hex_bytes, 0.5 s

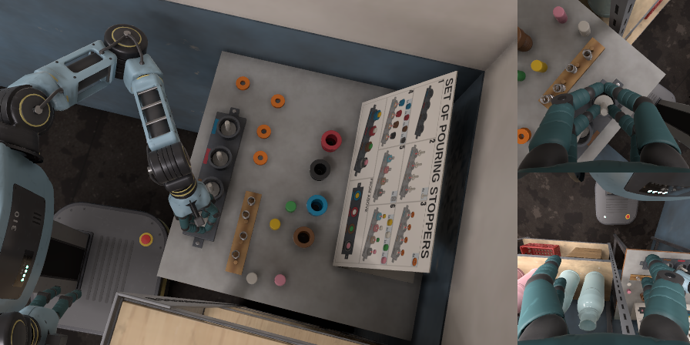R -350 947 -41, 0 100 0, 16 0 99, 112, tips 19 -66 131, 19 66 131, -19 66 131, -19 -66 131. L -136 1201 186, 19 91 -38, -90 0 -44, 0, tips 19 6 130, 19 -7 130, -19 -12 131, -19 13 131. Base. Camera 1295, -1 97 24, 100 1 0

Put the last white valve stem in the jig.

80080080080080080000080080080080080080080080080080080080078F8028F1800800800FF4800800800800800800800800800800800800800800800
